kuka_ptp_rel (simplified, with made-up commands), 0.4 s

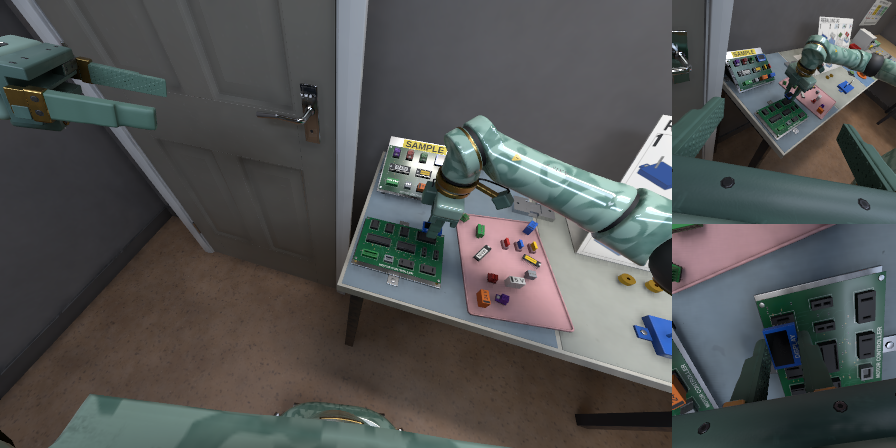R joints 76 34 -74 93 -146 114 120, 514 -174 63, 0 0 -100, -98 21 0, 27. L joints 21 79 11 124 -68 65 -41, 418 247 373, 38 -85 -37, -87 -46 16, 110. Torso joints 308. Base. Camera 153 8 514, 61 6 -79, 10 -100 0

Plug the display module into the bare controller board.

R: PTP_REL {A1 -1.16, A2 -0.44, A3 -0.12, A4 -0.39, A5 -0.50, A6 -1.10, A7 0.60}
R: GRIP(0.4)
